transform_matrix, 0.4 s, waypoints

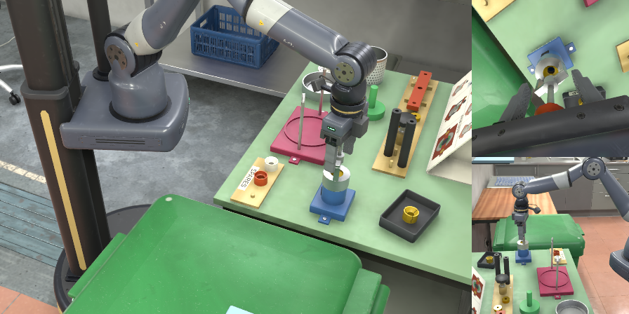R 549 -317 989, -1 0 -100, 56 83 0, 67. Base. Camera 387 -1291 1768, -4 78 -63, 100 6 0
matrix: -0.830 0.557 -0.007 0.549 0.557 0.830 0.001 -0.317 0.006 -0.003 -1.000 0.989; gripper: 0.067
base: 0.000 0.000 0.000

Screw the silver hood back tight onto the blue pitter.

matrix: -0.977 0.211 -0.002 0.549 0.211 0.977 0.001 -0.317 0.002 0.001 -1.000 0.990
